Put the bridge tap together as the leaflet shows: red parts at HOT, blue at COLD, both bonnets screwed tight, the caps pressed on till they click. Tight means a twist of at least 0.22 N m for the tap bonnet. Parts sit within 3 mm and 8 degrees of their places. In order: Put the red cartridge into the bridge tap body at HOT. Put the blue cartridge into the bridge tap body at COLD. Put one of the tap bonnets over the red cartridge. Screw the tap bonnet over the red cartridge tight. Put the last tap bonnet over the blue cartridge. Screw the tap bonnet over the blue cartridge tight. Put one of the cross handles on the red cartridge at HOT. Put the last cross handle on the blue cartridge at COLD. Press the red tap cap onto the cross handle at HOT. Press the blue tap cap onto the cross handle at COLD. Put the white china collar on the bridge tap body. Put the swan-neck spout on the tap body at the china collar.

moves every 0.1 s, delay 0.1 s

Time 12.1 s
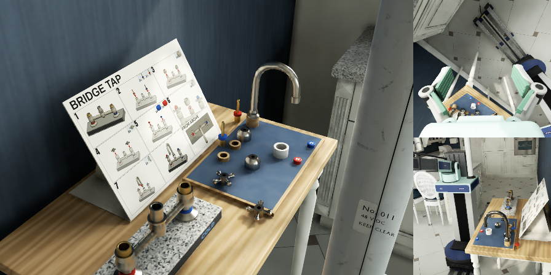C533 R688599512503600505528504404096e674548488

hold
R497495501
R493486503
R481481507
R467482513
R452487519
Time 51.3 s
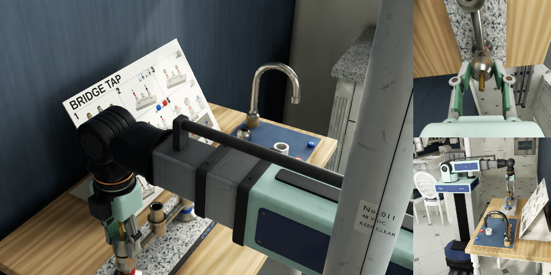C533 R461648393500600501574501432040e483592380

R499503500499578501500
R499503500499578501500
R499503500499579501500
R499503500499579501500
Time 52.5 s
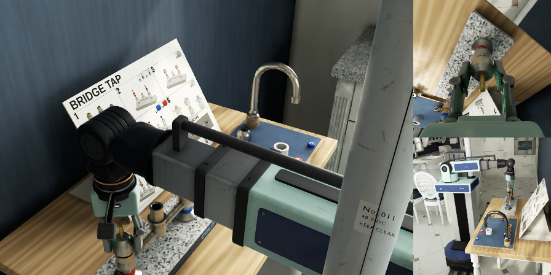C533 R461649393500600501401500514040e483593380

R500503500499579501500
R501503500500578501500
R501503500500578501500
R501503500500578501500
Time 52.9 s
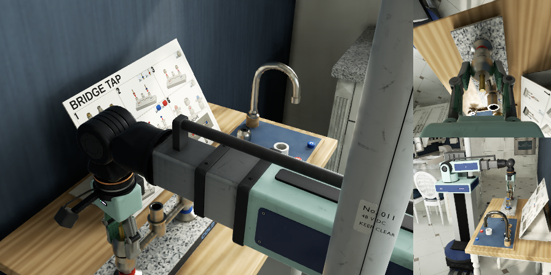C533 R462649393500600500443500582040e483593380

R501503500500578501500
R501503500500575501500
R500503500500556500500
R500503500500534500500
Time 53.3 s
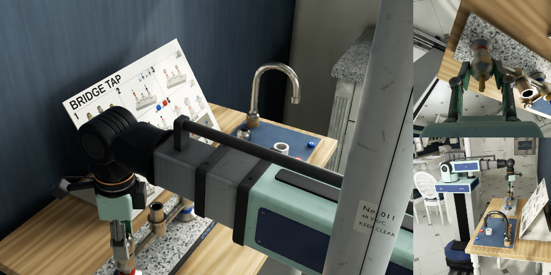C533 R462649393499600501515500599040e483593380

hold
hold
hold
hold
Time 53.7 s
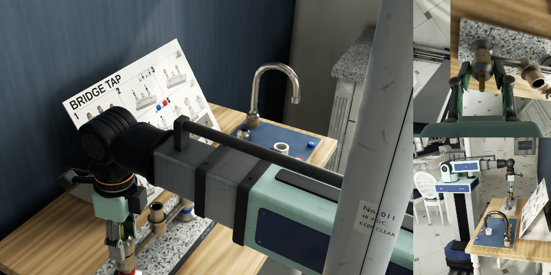C533 R462649393499600501528500596040e483593380

R500500500500500500500
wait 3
R500500500500500500514
R500500500500500500513
hold
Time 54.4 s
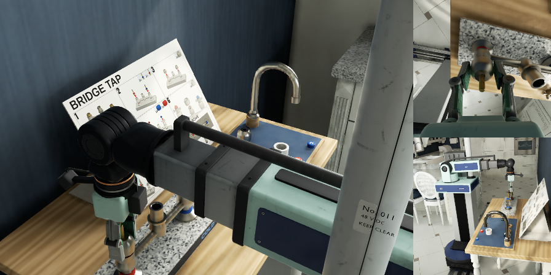C533 R462649393499600501528500596052e483593380

hold
R500500500500498500500
R500501500500482500500
R500503500500459500500
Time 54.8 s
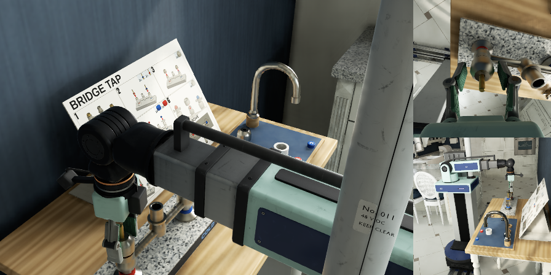C533 R462649393499600501525500597054e483593380

R500503500501439500500
R500502500501427499500
R500501500501423499500
R500500501501421499500
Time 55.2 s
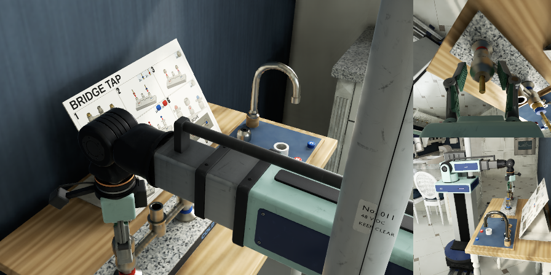C533 R462649393499600501468499595053e484593380

R500500501500421499500
R500500501500421500500
R500500500500421500500
R500500500501420500500
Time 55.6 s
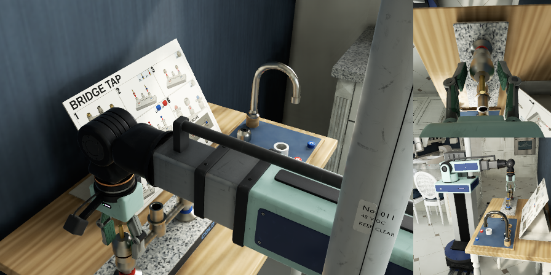C533 R461649394499600500405499531053e483593380

R500500500501420500500
R499500500501420499500
R499500500501421499500
R499500500501421499500
